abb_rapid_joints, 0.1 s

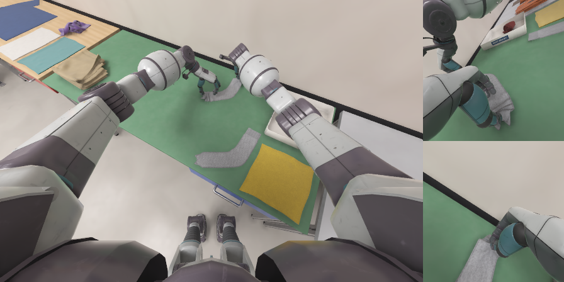R joints 63 14 -47 53 9 -68 62, 933 -181 851, 3 -2 -100, 87 -50 4, 0, tips 19 57 150, 27 69 154, 5 65 153. L joints 71 19 -71 52 98 -61 -67, 803 18 842, 0 -2 -100, -7 100 -2, 52, tips 21 -21 153, 30 -94 154, 6 -95 154. Torso joints 554. Base. Head 0 63. Camera 111 0 1514, 45 0 -89, 0 -100 0
T_ROB_R: MoveAbsJ [62.8,14.1,-47.4,53.0,9.4,-68.1,61.7], vmax, fine, tool0;
T_ROB_R: g_MoveTo 0.0;
T_ROB_R: Set_thumb [19.5,57.1,149.8];
T_ROB_R: Set_index [26.5,68.6,153.7];
T_ROB_R: Set_middle [5.3,65.3,152.6];
T_ROB_L: MoveAbsJ [71.3,18.7,-70.6,51.9,98.0,-61.4,-67.0], vmax, fine, tool0;
T_ROB_L: g_MoveTo 52.4;
T_ROB_L: Set_thumb [20.8,-21.4,153.3];
T_ROB_L: Set_index [30.0,-93.8,154.2];
T_ROB_L: Set_middle [5.7,-94.6,154.2];
Set_torso [554.2];
Set_base [0.0,0.0,0.0];
Set_head [0.0,62.9];

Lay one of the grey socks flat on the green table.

T_ROB_R: Set_thumb [25.2,79.6,139.1];
T_ROB_R: Set_index [28.6,48.4,144.8];
T_ROB_R: Set_middle [6.1,58.8,149.5];
T_ROB_L: MoveAbsJ [70.8,18.2,-70.4,50.9,97.9,-61.1,-67.8], vmax, fine, tool0;
T_ROB_L: Set_thumb [21.0,-21.5,153.3];
T_ROB_L: Set_index [30.0,-94.5,154.7];
T_ROB_L: Set_middle [5.8,-94.7,154.2];
Set_base [-0.1,0.0,0.0];
